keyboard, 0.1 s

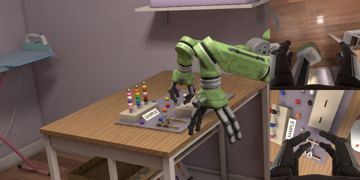R 139 572 1852, -12 93 36, 93 23 -27, 22, tips 18 -19 147, 18 19 146, -18 20 147, -18 -20 147. L 186 519 1281, 0 100 0, -73 0 69, 126, tips 18 74 147, 18 -74 147, -18 -74 147, -18 74 147. Base. Camera 676, -3 27 96, 99 11 0

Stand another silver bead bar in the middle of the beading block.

R> a13 f10 s13 k6 e4 l1 x1
